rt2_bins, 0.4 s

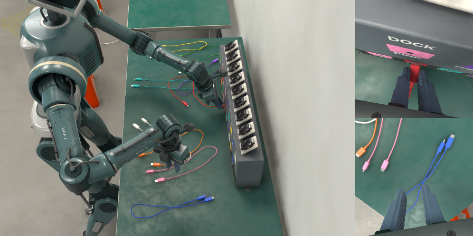R 404 -371 177, 4 6 -100, 83 -56 0, 24. L 599 41 50, 47 1 -88, 1 -100 -1, 13. Base. Camera 421 -1352 1427, 0 69 -72, 100 -3 -2

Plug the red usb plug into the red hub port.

0 128 128 128 128 128 128 200 136 128 129 127 129 128 255 128 128 128
